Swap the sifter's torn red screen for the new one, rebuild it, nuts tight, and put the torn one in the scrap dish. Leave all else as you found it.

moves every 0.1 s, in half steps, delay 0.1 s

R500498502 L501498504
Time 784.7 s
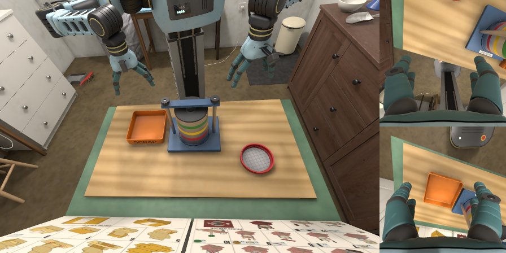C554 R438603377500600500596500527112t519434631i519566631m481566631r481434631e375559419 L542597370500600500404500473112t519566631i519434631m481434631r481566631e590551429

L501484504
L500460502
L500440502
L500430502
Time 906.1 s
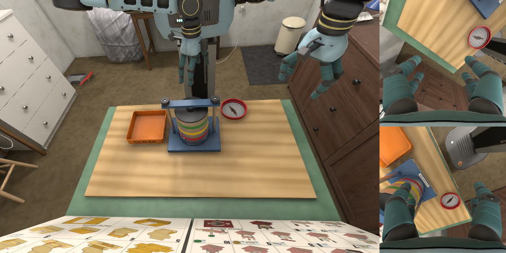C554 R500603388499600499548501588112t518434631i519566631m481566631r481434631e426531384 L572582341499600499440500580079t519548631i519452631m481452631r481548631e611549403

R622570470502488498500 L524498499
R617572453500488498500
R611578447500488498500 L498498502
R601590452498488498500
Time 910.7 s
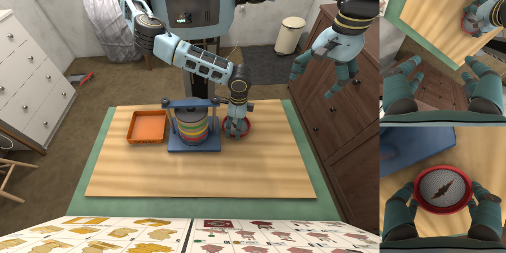C554 R533642354506600497537500593102t518441632i519559632m481558632r481441632e462562383 L575582340500600500439500579079t519548631i519452631m481452631r481548631e611549404

R474432526500502498500
R453418549500504498500
R428424574500508500500
R411440592500512500500
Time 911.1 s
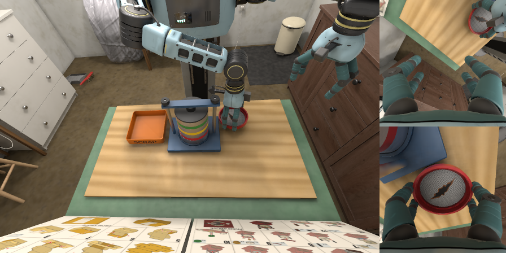C554 R527629360507600496539501592102t518441632i519559632m481559632r481441632e451551380 L575582340499600500439500579079t519548631i519452631m481452631r481548631e611549404

R402460602502516500500e404432498
R396474607502518500500e410442505
R392484605504518502500
R386488597504518502500
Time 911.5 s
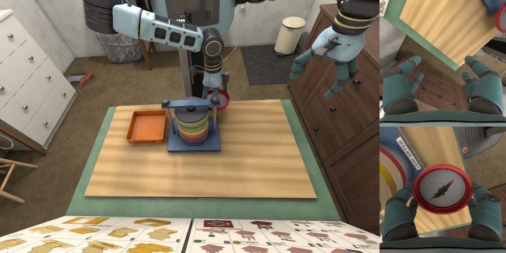C554 R509624378507600495548501588102t518441632i519559632m481559632r481441632e434540381 L575582341499600500439500579079t519548631i519452631m481452631r481548631e611548404

R376490576504518502500
R365492546502518502500
R362496504502518502500
R364500468502518502500
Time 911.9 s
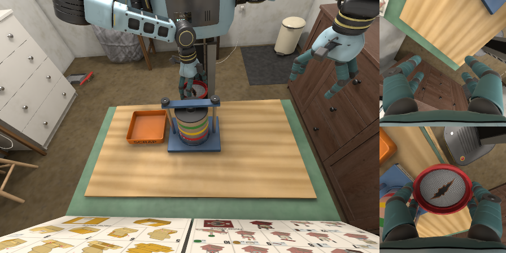C554 R487622387507600495557500582102t518441632i519559632m481559632r481441632e413536386 L575582341499600500439500579079t519548631i519452631m481452631r481548631e611548404

R370504440502518502500
R375506423502518502500e402510562
R379506415500520502500
R380506411500518502500
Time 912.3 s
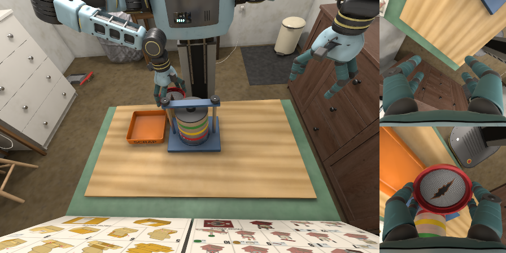C554 R465623374507600495566499575102t518441632i519559632m481559632r481441632e394538397 L574582340500600500439500579079t519548631i519452631m481452631r481548631e611548404

R382512411500516502500
R389518417500512502500e456538537
R414532435e473540520
R441540457498504502500
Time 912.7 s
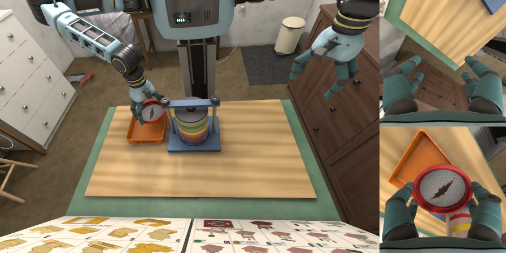C554 R446626360506600496572499570102t518441632i519559632m481559632r481441632e385544405 L574582340500600500439500579079t519548631i519452631m481452631r481548631e611548404

R469534480
hold
hold
hold
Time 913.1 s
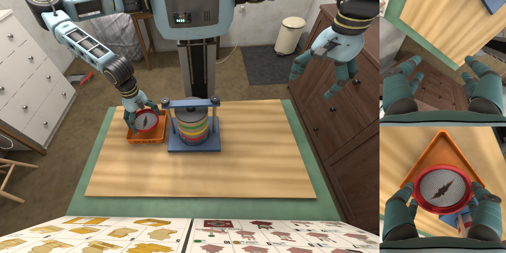C554 R442630357505600495572500569102t518441632i519559632m481559632r481441632e384546405 L574582340500600500439500579079t519548631i519452631m481452631r481548631e611548404

hold
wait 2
R502498502
hold
hold
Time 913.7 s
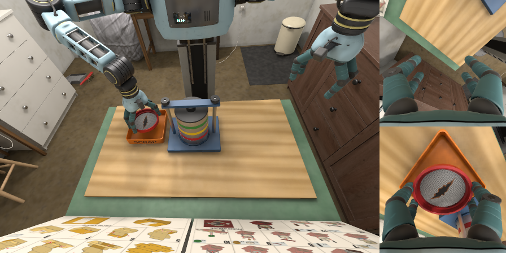C554 R443630357505600495572500569102t518441632i519559632m481559632r481441632e385546405 L574582340500600500439500579079t519548631i519452631m481452631r481548631e611548404

hold
R500512500
R500528500
R498540500500502500500
R498544502
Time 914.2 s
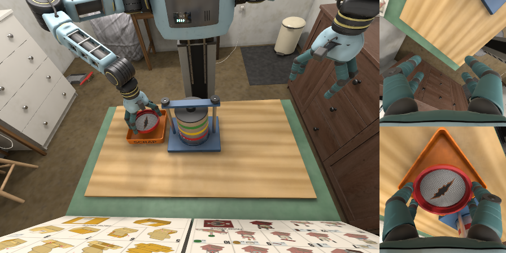C554 R443633357505600495572500569102t518441632i519559632m481559632r481441632e385548403 L574582341500600500439500579079t519548631i519452631m481452631r481548631e611548404

R498542502
R500536502t500510502i500485503m500486503r501514503
R500522502t500503501i500495501m500495501r500505501
Rt500499500i500501500m500501500r500499500
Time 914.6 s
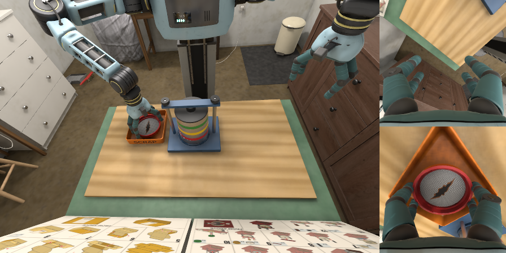C554 R443641357505600495573500569103t519441632i519559632m481559632r481441632e387550402 L574582340500600500439500579079t519548631i519452631m481452631r481548631e611548404

Rt500498500i500502500m500502500r500498500
hold
hold
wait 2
R500470502
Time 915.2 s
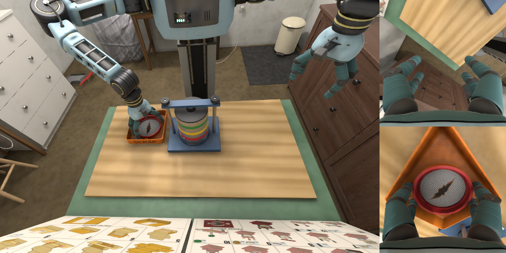C554 R443641357505600495573500569108t519438632i519562632m481562632r481438632e387550402 L574582340500600500439500579079t519548631i519452631m481452631r481548631e611548404

R498438504
R491394511502500502500t500499500
R483366521504500504500t500498500i500501500m500501500r500499500
R474350534506500508500i500502499m500502499r500498499
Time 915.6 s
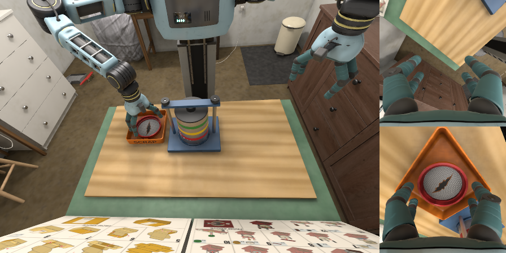C554 R442629358505600495573500568108t519438632i519562632m481561632r481439632e383546407 L574582340500600500439500579079t519548631i519452631m481452631r481548631e611548404

R467352542508500507500t500499499i500502499m500503499r500497499
R468374540508500507500t500499499i500502499
R474402534
R483442521t500499500i500501500
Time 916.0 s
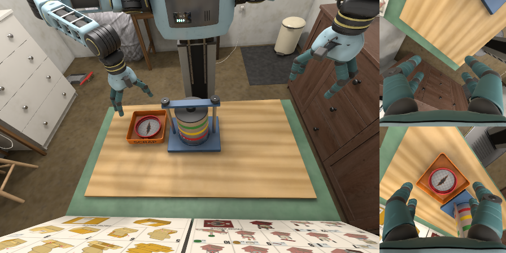C554 R437605364501600498573501568112t519436631i519564631m481564631r481436631e378541416 L574581341500600500439500579079t519548631i519452631m481452631r481548631e611548404

R493472510
hold
hold
hold
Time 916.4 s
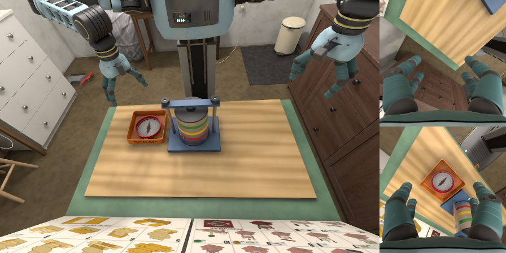C554 R435599365500600499573500568112t519435631i519565631m481564631r481436631e378540417 L574582340500600500439500579079t519548631i519452631m481452631r481548631e611548404

hold
hold
hold
hold
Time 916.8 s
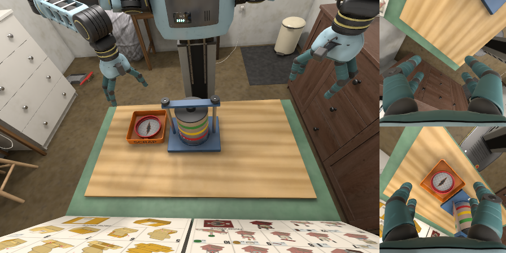C554 R435599365500600500573500568112t519435631i519565631m481564631r481436631e378540417 L574582341500600500439500579079t519548631i519452631m481452631r481548631e611548404

hold
hold
hold
hold
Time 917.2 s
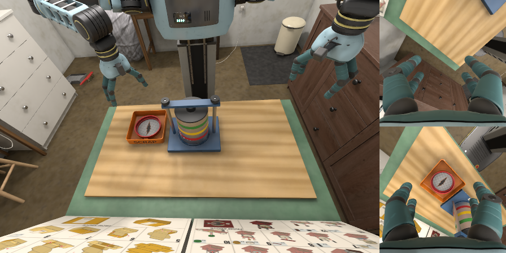C554 R435599365500600500573500568112t519435631i519565631m481564631r481436631e378540417 L574582340500600500439500579079t519548631i519452631m481452631r481548631e611548404

done
